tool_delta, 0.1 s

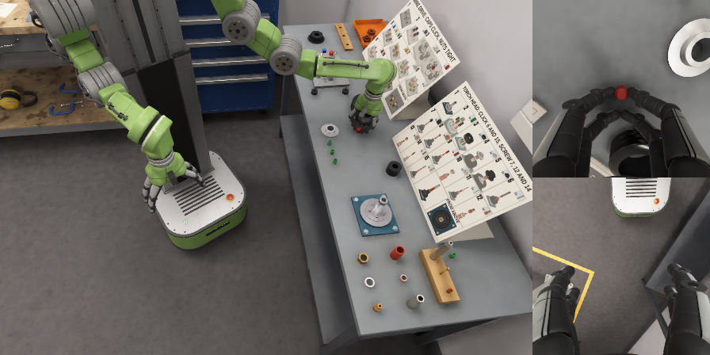R -229 787 472, 0 100 0, 83 0 56, 126, tips 18 -74 147, 18 74 147, -18 74 147, -18 -74 147. L 383 944 863, 0 100 0, -84 0 54, 13, tips 19 15 147, 18 -15 147, -18 -8 145, -18 7 145. Base. Camera 1761, 2 83 55, 100 -2 0

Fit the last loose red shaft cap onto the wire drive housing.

R500500500i500500500m500500500r500500500 L499500482500500500487t500494498i500507498m500500500 B500500500
